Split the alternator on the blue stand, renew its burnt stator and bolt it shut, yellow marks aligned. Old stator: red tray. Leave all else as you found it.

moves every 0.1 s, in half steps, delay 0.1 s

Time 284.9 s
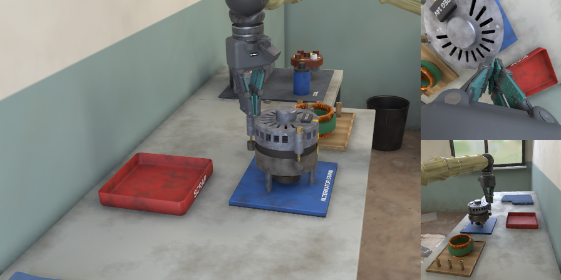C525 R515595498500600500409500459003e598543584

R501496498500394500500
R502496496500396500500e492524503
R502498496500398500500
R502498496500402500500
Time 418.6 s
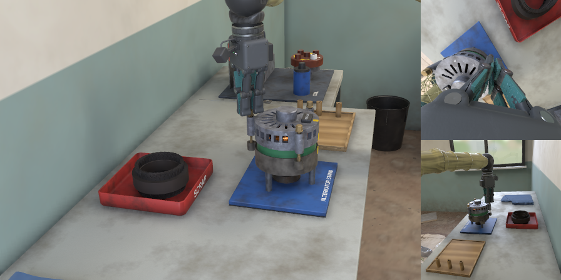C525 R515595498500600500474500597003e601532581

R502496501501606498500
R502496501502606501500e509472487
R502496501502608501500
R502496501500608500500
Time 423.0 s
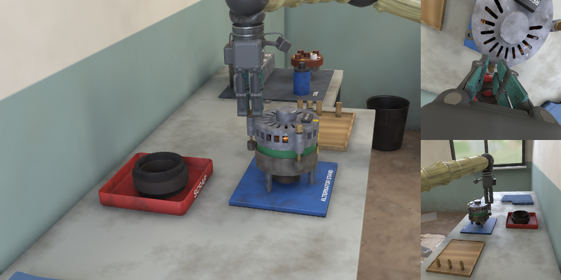C525 R515595498500600500491500400020e596549585

R503500499500444500500
R501500498500472500500
R500500500500492500500
hold
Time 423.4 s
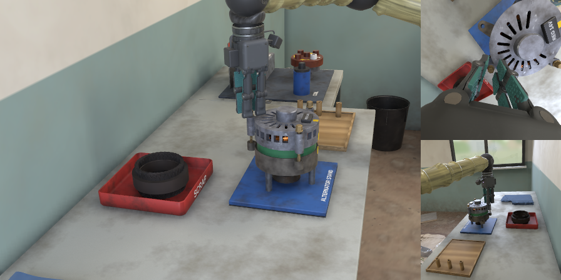C525 R515595498500600500534500406020e596551586

hold
R501498498500500500480
hold
hold
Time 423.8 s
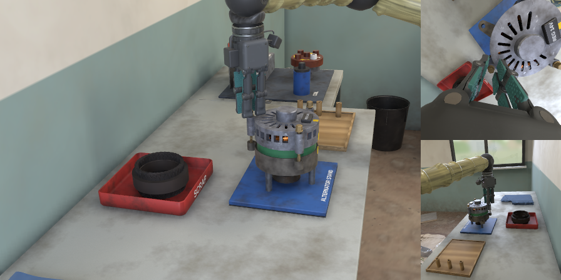C525 R515595498500600500534500406014e596551586

hold
R502498501500514500500
R502498501500552500500
R502498501501584498500e503490499
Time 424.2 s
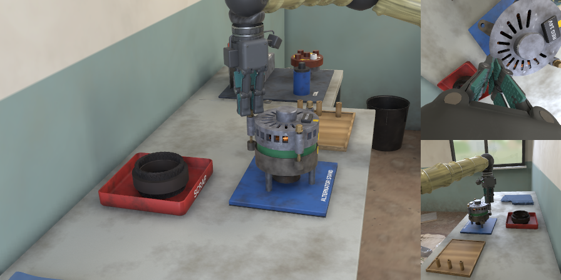C525 R515595498500600500531500405003e596551586

R502498501501598498500
R502498501500602500500
R502500501502604501500
R502500501501606498500
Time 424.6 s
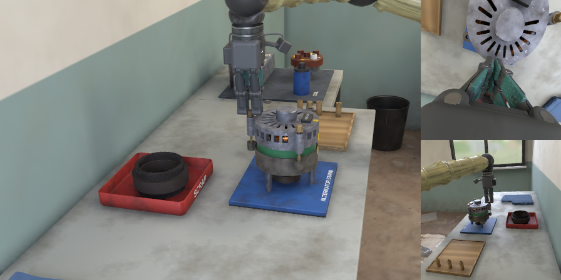C525 R515595498500600500473500404003e597548585

R502500501501608498500e505484496
R502500501500608500500
R502500501500606500500
R502500501500606500500
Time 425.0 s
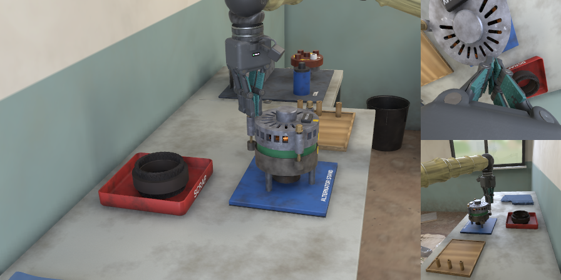C525 R515595498500600500408500461003e598544585

R502500501501606498500
R502500501501606498500e505482496
R502500501500608500500
R502500501500608500500
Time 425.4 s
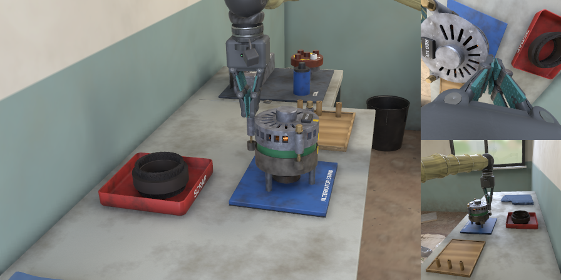C525 R515595498500600500408500538003e599539583

R502500501500606500500
R502500501501608498500
R502500501501608498500
R502500501503606499500e507476490
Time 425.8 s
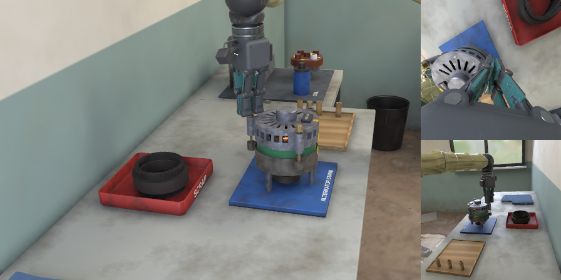C525 R515595498500600499463501593003e601533582

R502500501503606499500
R502500501500608500500
R502500501500608500500
R502500501501606498500
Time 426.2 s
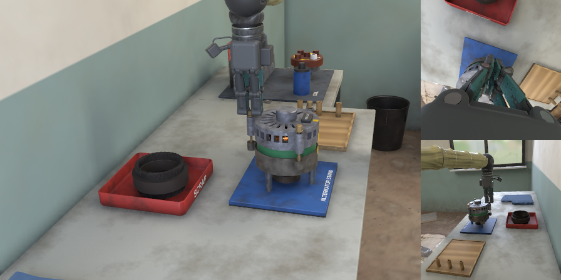C525 R515595498500600500540500591003e602528580

R502500501501606498500
R502500501503606499500
R502500501503606499500e510468481
R502500501502590501500
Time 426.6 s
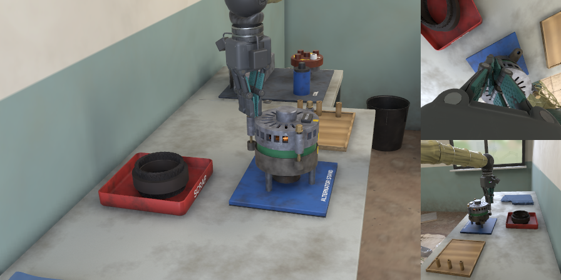C525 R515595498500600500594500535003e605520576

R502500501500570500500
R502500501500542500500
hold
hold
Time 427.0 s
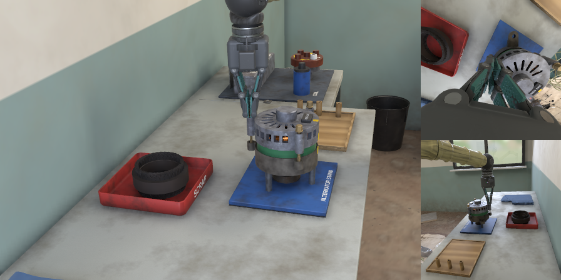C525 R515595498500600500599500484003e606516573

R502500501501500498514
hold
hold
hold
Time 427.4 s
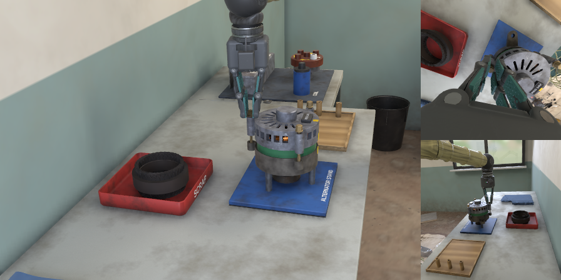C525 R515595498500600500598500483020e606516573

R501500498500498500500
R499500497500464500500
R500500500500422500500
R500500500500402500500
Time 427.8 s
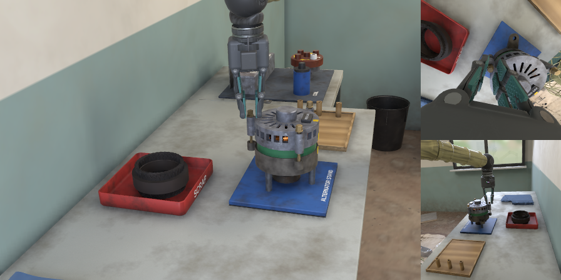C525 R515595498501600500600499502020e606517573

R500500500500396500500
R500500500500394500500
R500500500500394500500
R500500500500396500500
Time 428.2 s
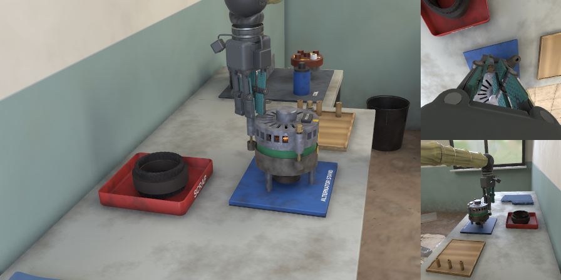C525 R515595498500600500569499572020e603524577

R501498498500394500500e489536517
R501498498500394500500
R500500500498394499500
R500500500500396500500
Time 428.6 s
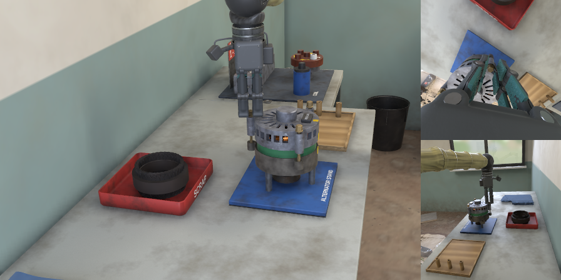C525 R515595498500600500497500600020e601531581

R501500498500394500500
R501500498500396500500
R500500500500396500500
R500500500500396500500
